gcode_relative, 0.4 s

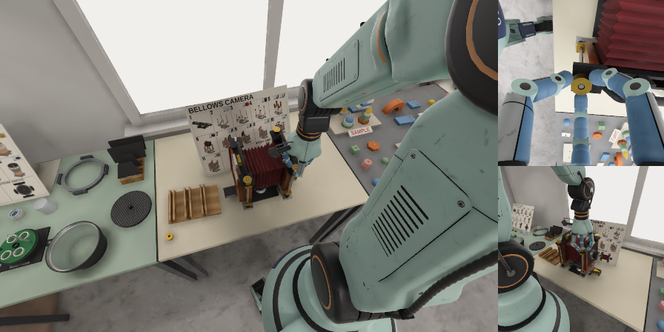R 276 -109 256, 0 0 -100, 82 -57 0, 24, tips 0 -20 147, 18 9 147, -17 10 147. Base. Camera 33 177 771, 50 -26 -83, -46 -89 0

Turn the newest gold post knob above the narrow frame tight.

G91 G1 X0.0 Y0.0 Z0.0 A-0.3 B0.4 C45.0 S29.7
M100 (thumb) 0.0 -1.3 -0.1
M100 (index) 0.3 1.1 0.1
M100 (middle) -1.2 0.9 0.1
